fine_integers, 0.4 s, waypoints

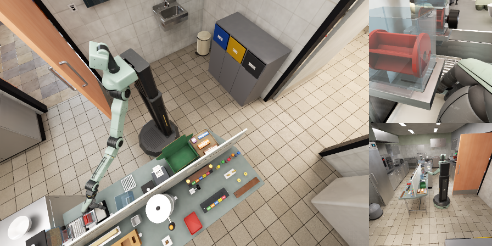R 809 429 43, 11 57 -82, 98 -21 -1, 73, tips 19 -7 149, 20 118 150, 8 54 76, -13 52 68. Base. Camera 167 831 1353, -26 -33 -91, -73 68 -4
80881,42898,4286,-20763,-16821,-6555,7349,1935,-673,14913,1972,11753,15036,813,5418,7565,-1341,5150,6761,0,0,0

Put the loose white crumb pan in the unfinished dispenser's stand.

80939,43026,3187,-20773,-16814,-6568,5803,1951,1285,15190,2042,9803,15313,816,5340,7627,-1337,5112,6782,0,0,2
